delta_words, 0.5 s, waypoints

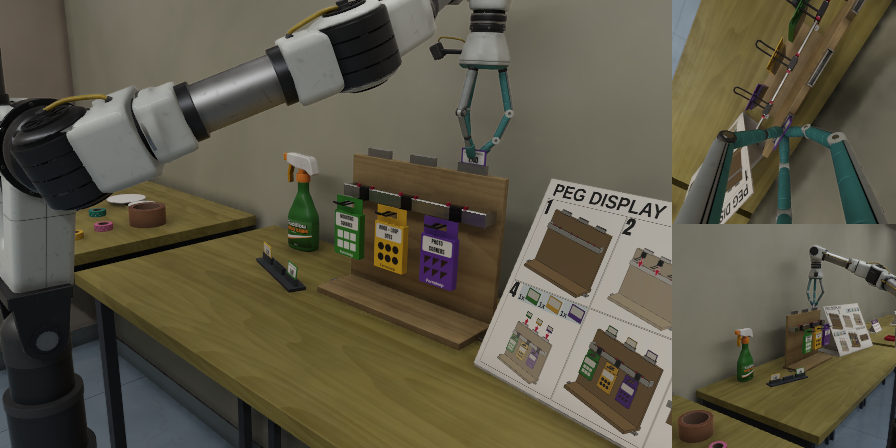R 250 158 1036, -2 100 0, 71 2 70, 2, tips 0 -8 200, 6 4 200, -6 4 200. Base. Camera 485, 0 27 96, 100 -1 0

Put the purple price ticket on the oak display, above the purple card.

R down 1 open 16t500491500i509504500m492504500 B500500500
